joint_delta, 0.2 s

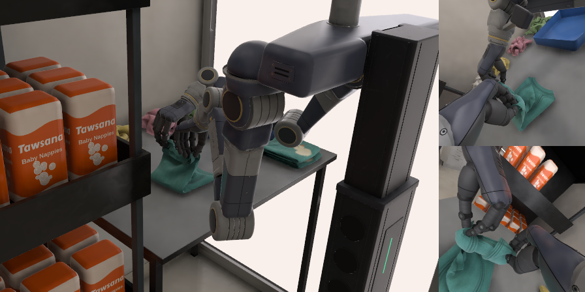R joints -3 41 -18 65 64 -83 -68, 520 64 909, 0 33 -94, 0 94 33, 2, tips 17 42 122, 21 59 125, 4 58 125, -12 53 122, -28 55 109. L joints -10 9 -22 122 -11 -94 18, 408 58 918, 3 0 -100, -99 16 -3, 0, tips 17 -45 122, 21 -59 125, 4 -55 124, -12 -53 122, -27 -54 109. Torso joints 593. Base. Camera -515 927 1560, 62 -65 -44, -70 -71 6

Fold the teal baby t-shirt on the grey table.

R521482513490519492459498t501513495i499489496m499496499r500500500l500500500 L479494484473485532529500t500488495i499511496m499502499r500500500l500499500 B500500500
